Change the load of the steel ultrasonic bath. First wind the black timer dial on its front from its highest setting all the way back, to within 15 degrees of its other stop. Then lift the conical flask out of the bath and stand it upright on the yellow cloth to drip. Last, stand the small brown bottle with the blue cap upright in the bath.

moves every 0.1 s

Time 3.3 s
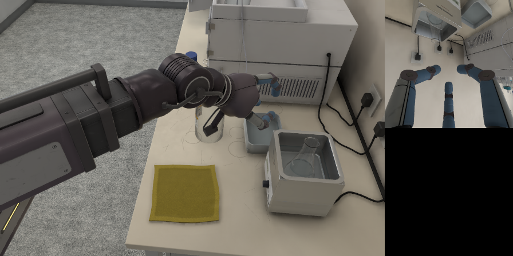C546 R542611374570556543480457588038t500473646i524513646m476513647e478577333

hold
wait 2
R500502500e500503500
R500506500e500507500
R500512500e500512500
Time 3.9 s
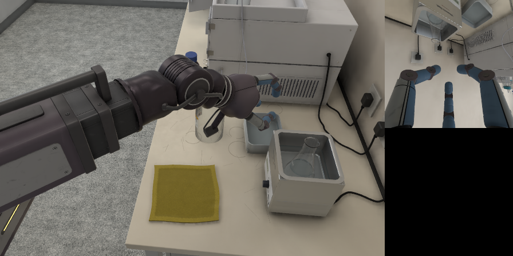C546 R542612374571556543480457588038t500473646i524513646m476513647e478577333

R500517500e500517500
R500522500e500522500
R500527500e501526501
R500532500e501529501
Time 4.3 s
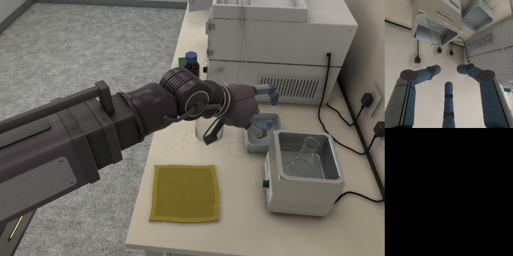C546 R542619374571556543480457588038t500473646i524513646m476513647e478584333

R500536500e502531502
R500538500e503531502
R500535500e502531501
R500535500e501531501
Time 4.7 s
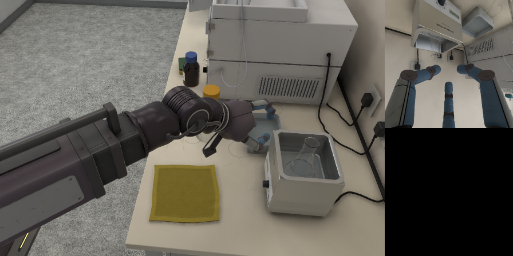C546 R542630374570557543481457588038t500473646i524513646m476513647e478593334

R500533500e500531500
R500535500e501531500
R501535500e501531500
R500535499e501531500
